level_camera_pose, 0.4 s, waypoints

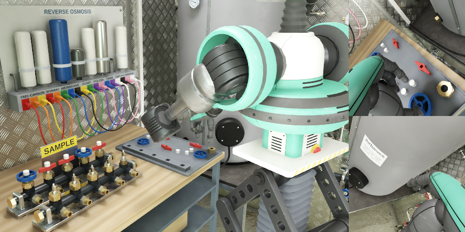R 449 111 1272, 0 100 -1, -13 1 99, 96, tips 15 -12 123, 21 106 124, 4 106 125, -13 107 122, -28 104 102. L 123 514 1238, 0 100 -1, 62 -1 -78, 30, tips 15 -16 124, 15 -78 125, 6 -44 75, -9 -40 65, -21 -39 59. Base. Camera 597, 0 32 95, 100 -1 0
R612528568500600499487501599096t500500500i500500500m500500500r500500500l500500500 L531628559500600499562499422030t500500500i500500500m500500500r500500500l500500500 B500500500

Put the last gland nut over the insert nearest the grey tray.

L541634567499600499585500447030t500499500i500500499m500501500l500500499
